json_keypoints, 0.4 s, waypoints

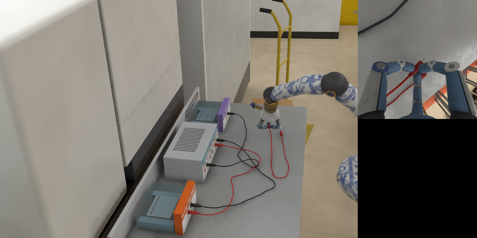R 551 -180 47, 8 -45 -89, -78 -58 23, 10, tips 0 -15 132, 10 6 130, -10 6 132. Base. Camera 363 1726 1109, 28 -84 -47, -96 -28 -7
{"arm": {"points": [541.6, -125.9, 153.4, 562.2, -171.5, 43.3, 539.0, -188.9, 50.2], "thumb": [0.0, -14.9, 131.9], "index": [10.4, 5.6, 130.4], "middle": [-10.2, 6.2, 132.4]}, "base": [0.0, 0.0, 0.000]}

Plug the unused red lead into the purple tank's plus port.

{"arm": {"points": [543.4, -126.6, 157.5, 560.8, -175.5, 48.8, 545.5, -187.4, 53.5], "thumb": [0.0, -9.3, 128.0], "index": [10.4, 6.0, 131.6], "middle": [-3.7, -2.1, 124.6]}, "base": [0.0, 0.1, 0.000]}
